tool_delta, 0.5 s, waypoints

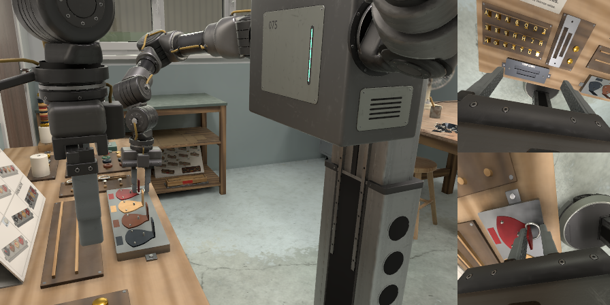R -258 423 1026, -7 100 -3, 93 8 36, 25. L -155 178 376, 0 100 0, -39 0 92, 110. Base. Camera 450, 0 29 96, 100 -1 0

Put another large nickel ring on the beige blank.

R500499483499500500515 L500500500 B500500500
